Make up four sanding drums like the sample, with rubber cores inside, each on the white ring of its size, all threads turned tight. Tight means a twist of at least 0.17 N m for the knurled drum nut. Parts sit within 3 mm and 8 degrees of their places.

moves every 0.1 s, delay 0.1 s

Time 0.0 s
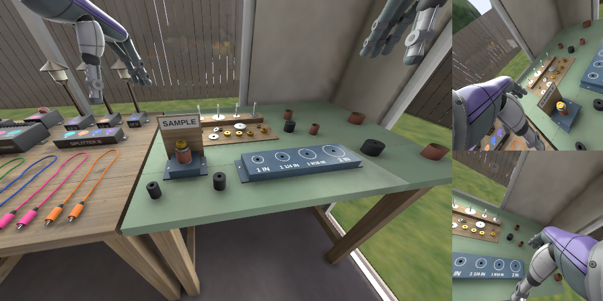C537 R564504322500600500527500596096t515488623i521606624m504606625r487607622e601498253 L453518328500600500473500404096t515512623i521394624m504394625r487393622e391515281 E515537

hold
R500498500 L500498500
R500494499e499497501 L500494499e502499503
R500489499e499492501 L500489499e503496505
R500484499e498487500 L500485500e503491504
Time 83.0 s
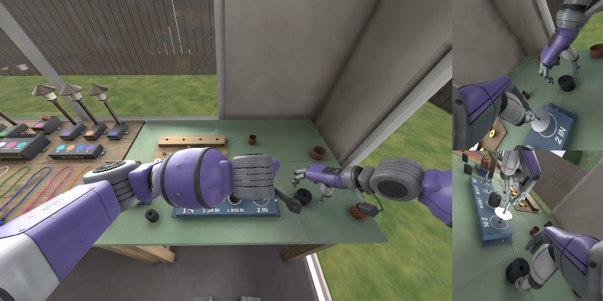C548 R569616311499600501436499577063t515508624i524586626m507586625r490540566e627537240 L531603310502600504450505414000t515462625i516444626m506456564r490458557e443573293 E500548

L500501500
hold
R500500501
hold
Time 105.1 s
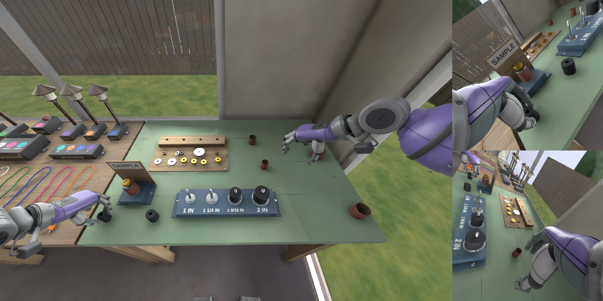C548 R560594332499600500423500564064t515507624i524586626m506586626r490540566e622541257 L402624295500600500466500406019t515472624i524438626m507437625r490460565e375524222 E500548

Li499507498m500505499r500500497
Lr500500497
Rt500498500i500502500m500502500 L500499500
R503502502500502500500 L501494500r500500497
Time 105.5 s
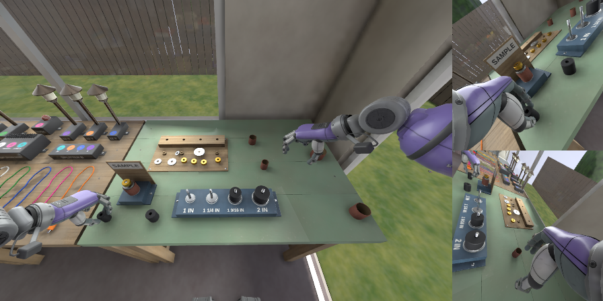C548 R560594332499600500423500564064t515507624i524586626m506586626r490540566e622541257 L402624295500600500466500406018t515471624i524438625m507437625r490459561e375524222 E500548

R507504505500504500500 L503489501
R513506509500507500500 L513483503501503501500
R519509513500510500500 L524478505501506500500t502488497m499505498r500499498
R525513517500514500500 L536476507500508500500
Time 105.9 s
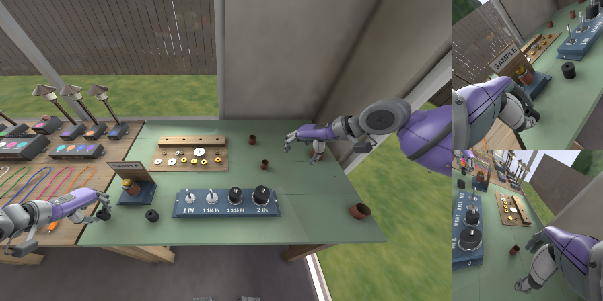C548 R563595334499600500427499569067t515506624i524588626m506588626r490540566e622541257 L404619295500600500464500407018t515471624i524438625m507437625r490459559e376522221 E500548

R529515520500516500500 L543477509499509500500
R530515521500517500500 L547479511500510500500r500499499
R530516521500518500500 L549482511500511500500
R530515521500518499500e497502507 L549484511500511500500
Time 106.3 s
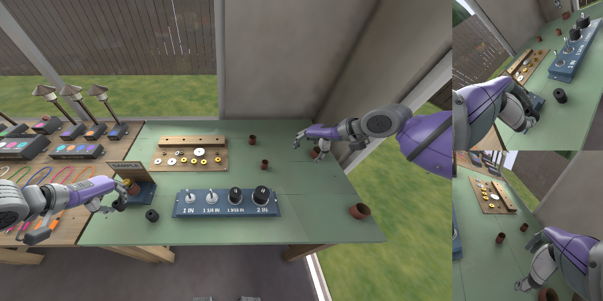C548 R575602343499600500445500584068t515506624i524588626m506588626r490540566e621542257 L422609299499600500452500412018t515471624i524438625m506438625r490458557e375524224 E500548

R532515522500518499500 L550484511500511499500
R531515523501517500500 L550485511500511499500
R530516521500517500500 L549487511500511500500
R530515521500517499500 L550489511500511500500e510524545
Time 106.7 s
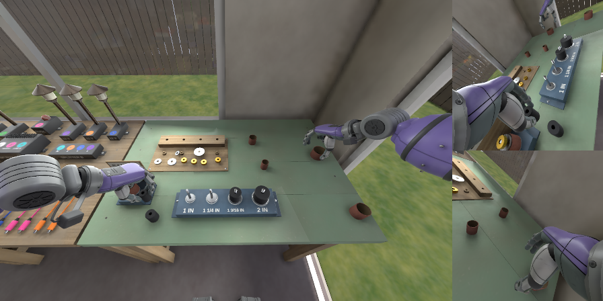C548 R590609353499600500472500596068t515505624i524588626m506588626r490540566e619545262 L446602304500600500437500423018t515471624i524438625m506438625r490458556e376537241 E500548

R527514519501516499500 L547491511500510500500e512519545
R524512517501514499500 L541493509500509499500
R519510513500511500500 L533497507500507499500
R512505509500507500500 L522500504500505500500
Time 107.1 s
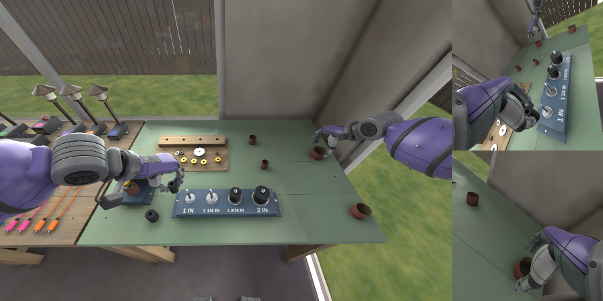C548 R601615361499600500494500600068t515505624i524588626m506588626r490540566e615548266 L465598308500600500426500433018t515471624i524438625m506438625r490458556e382544258 E500548

R507504505500504499500 L512502502500503500500
L505502501
R501500500
hold
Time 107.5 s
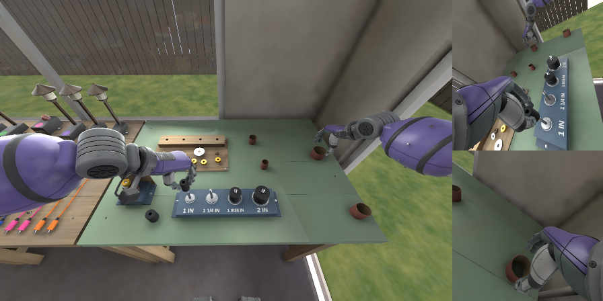C548 R604616363500600499500501600068t515505624i524588626m506588626r490540566e615549267 L470599309500600500424500435018t515471624i524438625m506438625r490458556e384546262 E500548

hold
hold
R500502501501500500500 L500502500
R500503501 L500503499500501500500
R500504501 L500503499
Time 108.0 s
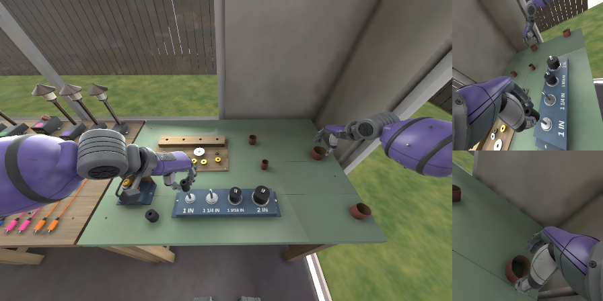C548 R604617363500600500500500600068t515505624i524588626m506588626r490540566e615549267 L470599309500600500423500436018t515471624i524438625m506438625r490458556e384546262 E500548

R500505500 L500503500
R500506500 L500503500
R500506500 L500503500
R499506500 L500503500
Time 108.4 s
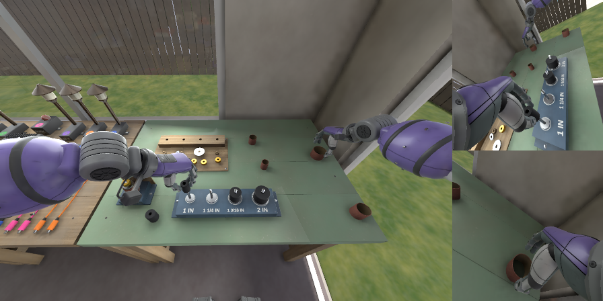C548 R605619363500600500500500600068t515505624i524588626m506588626r490540566e614550268 L470600309500600500423500436018t515471624i524438625m506438625r490458556e384546262 E500548

R500506500 L500503500
R500506500 L500503500
R500505500 L500503500
R500505500 L500504500
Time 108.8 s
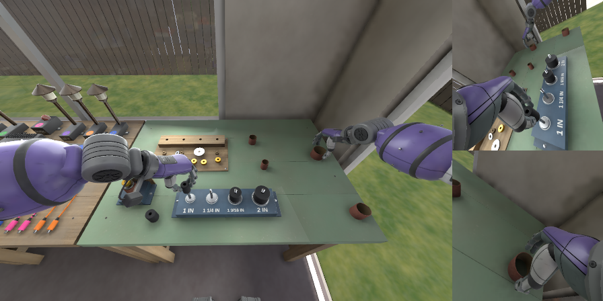C548 R604621363500600500500500600068t515505624i524588626m506588626r490540566e614551268 L470602309500600500423500436018t515471624i524438625m506438625r490458556e384547261 E500548

R500506500 L500505500t500488497r499499499
R500505500 L500505500
L500505500
L500505500
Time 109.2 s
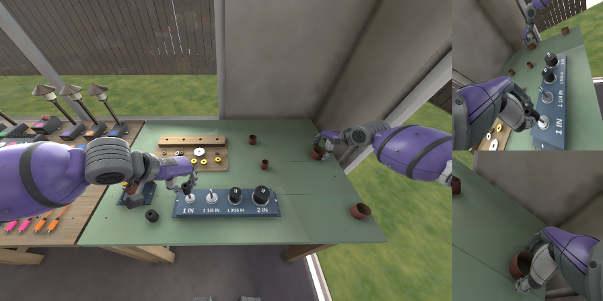C548 R604623363500600500500500600068t515505624i524588626m506588626r490540566e613552268 L470604309500600500423500436018t514471624i524438625m506438625r489457556e384548261 E500548

R500500500t500503500i500498500m500497500 L500505500
Rt500509500i500492500m500492500 L500505500
Rt500512500i500489500m500488500 L500506500
Rt500503500i500499500m500499500 L500506500
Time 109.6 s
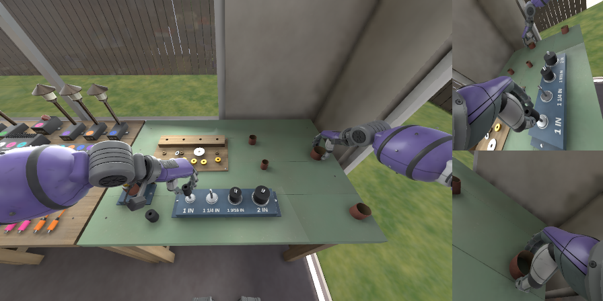C548 R604623363500600500500500600053t515513624i524581626m506581626r490540566e613552268 L470607309500600500423500436018t514471624i524438625m506438625r489457555e385549261 E500548

Rt501507500i499498500m500497499r500500499 L500505500
Rt501511499i499496500m500496499r500500497 L500505500
Rt501513498i499493499m500493498 L500506500
Rt500512498i500493499m500492499r500500497 L499505500
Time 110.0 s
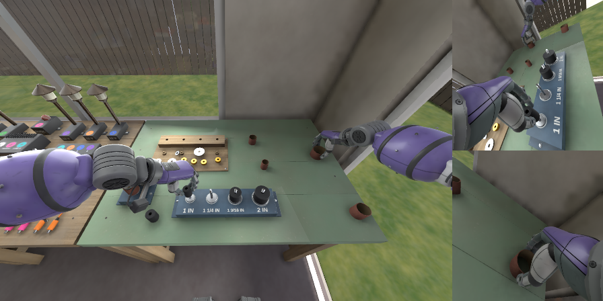C548 R604623363500600500500500600049t515516624i523580626m506580625r490540564e613552268 L470609309500600500423500436018t514471624i524438625m506438625r489457555e385550261 E500548

Rt500512498i500493499m500491499r500500497 L499505500
Rm500492499 L500505500
Rr500500497 L501506500
Rr500501497 L500505500t502488497m501505498
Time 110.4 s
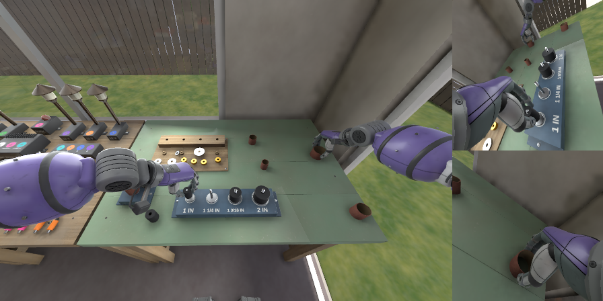C548 R604623363500600500500500600047t515517624i524578625m506579625r490540560e613552268 L470611309500600500423500436018t514471624i524438625m506438625r489457555e385551261 E500548

L500505500
L500505500
Rr500501498 L500505500
L500506500
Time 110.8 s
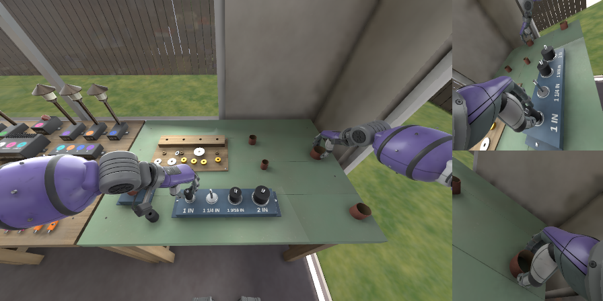C548 R604623363500600500500500600047t515517624i524578625m506579625r490542557e613552268 L470614309500600500423500436018t515471624i524438625m507437625r489457555e385552261 E500548

L500505500
L500503500
L500502500
hold
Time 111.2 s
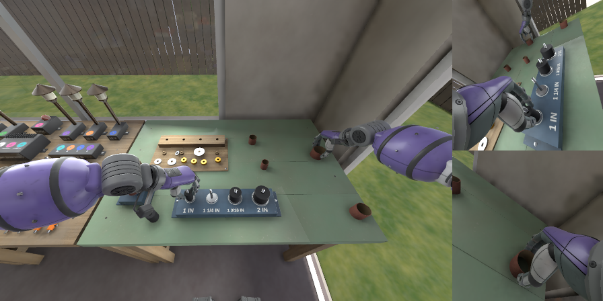C548 R604623363500600500500500600047t515517624i524578625m506579625r490542556e613552268 L470615309500600500423500436018t515471624i524438625m507438625r489457555e386553261 E500548

hold
R499496499 Lt501490498i499506499m500504499
R496491498 L500501500500501500500t500497499i500502499m500501499
R489486492500496500500 Lt500501500i500499500m500499500
R480484485500493500500e511487487 L500500500t500501500i500498500m500499500
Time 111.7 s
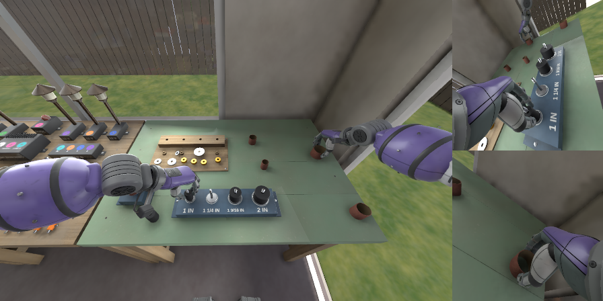C548 R603621363500600501499499600047t515517624i524578625m506579625r490542556e615550267 L470615309500600500423500437020t515472624i524438626m507437625r489457555e386553261 E500548

R470482478500490500500 L500497500t500501500i500498500m500498500
R463482473500487500500 L500493500t500502500i500497500m500497500
R460483470499486501500 L500486500t500505500i500493500m500494500r500501502
R459484469499486501500 L500481500t500502500i500496500m500497500r500502504
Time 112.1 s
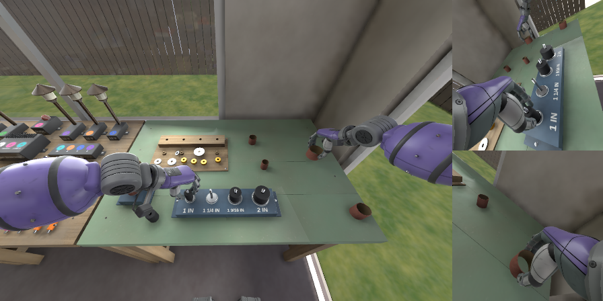C548 R590613352500600501482499598047t515517624i524578625m506579625r490542556e620545260 L470613309500600500422500437025t515474624i524435626m507434625r489457556e385551261 E500548

R459485470500486500500 L500478500t500506500i500493500m500493500r501503506
R458485470500486500500 L499477500t500507500i500492500m499492500r501502506
R459485470499486500500 L495481498r500501506
R458486470499485501500 L491487496r500500504
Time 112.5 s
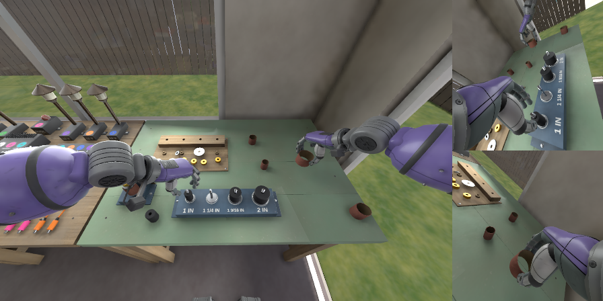C548 R574607341500600501465499594047t515517624i524578625m506579625r490542556e622543256 L470605309500600500423500437038t515480624i524427626m507427625r490460561e384549261 E500548

R458486469499485501500 L484494493
R458487469499486500500 L478500489r500500501
R458488470500486500500e498498506 L472506486
R457488470500485500500 L468512485
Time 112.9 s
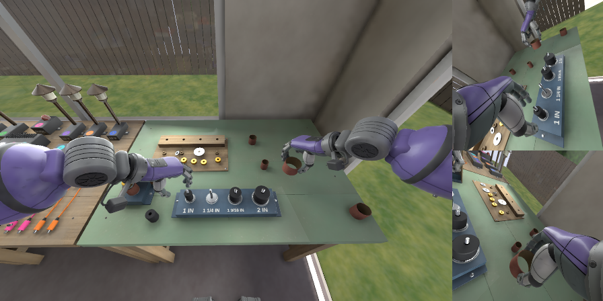C548 R553600326500600501443499582047t515517624i524578625m506579625r490542556e622542256 L462602305500600500423500437045t515483624i524423626m506423625r490460565e379542250 E500548

R459490471499486500500 L468516485500499500500
R462492472499487501500 L469518486
R470496478500489501500t502512498r500501499 L473518488
R477500483500492500500 L477517489
